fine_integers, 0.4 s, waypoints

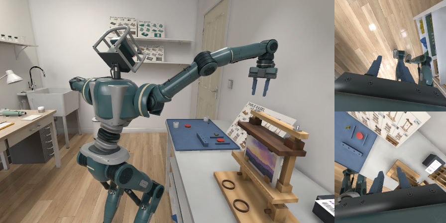R 291 -684 392, 0 0 -100, -11 -99 0, 36. L 328 331 167, -1 0 -100, 0 -100 0, 46. Base. Camera -624 -716 514, 83 49 -28, 52 -85 3
29083,-68399,39168,-31325,1702,-3,3644,32822,33127,16749,-31400,69,108,4584,0,0,0

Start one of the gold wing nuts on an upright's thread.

29277,-68131,39320,-31365,1693,41,3644,32942,33314,16615,-31432,62,148,4585,5054,4014,1743
